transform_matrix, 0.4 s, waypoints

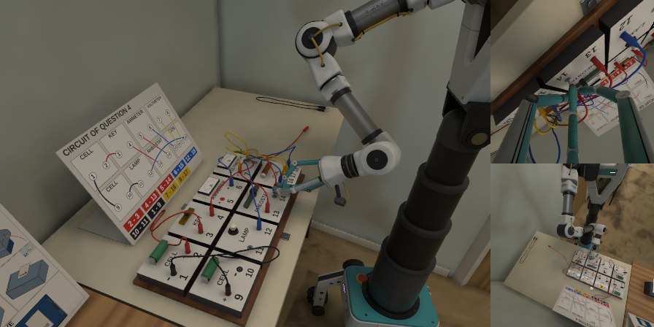R 434 9 78, 81 -20 -55, 58 21 79, 16, tips 0 3 195, 17 10 197, 19 -10 178. Base. Camera 444 753 711, 9 -79 -60, -99 -12 0
matrix: 0.046 0.581 0.812 0.434 0.957 0.206 -0.202 0.009 -0.285 0.787 -0.547 0.078; gripper: 0.016; thumb: 0.000 0.003 0.195; index: 0.017 0.010 0.197; middle: 0.019 -0.010 0.178
base: 0.000 0.000 0.000

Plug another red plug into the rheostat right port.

matrix: 0.044 0.580 0.814 0.432 0.958 0.207 -0.199 0.010 -0.284 0.788 -0.546 0.067; gripper: 0.003; thumb: 0.000 0.010 0.192; index: 0.001 0.001 0.191; middle: 0.018 -0.011 0.178
